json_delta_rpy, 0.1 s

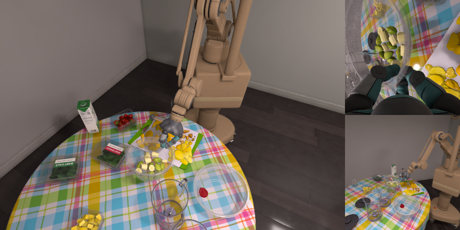R 341 623 166, 38 54 -75, -48 -58 -66, 1, tips 0 -16 118, 7 4 118, -8 5 119. Camera 314 1136 876, -1 -70 -71, -100 1 0

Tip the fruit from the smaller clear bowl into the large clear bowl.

{"arm": {"position": {"x": -10.2, "y": -2.1, "z": 9.0}, "rotation": {"roll": 0.2, "pitch": 0.8, "yaw": 0.8}, "grip": 0.00}}
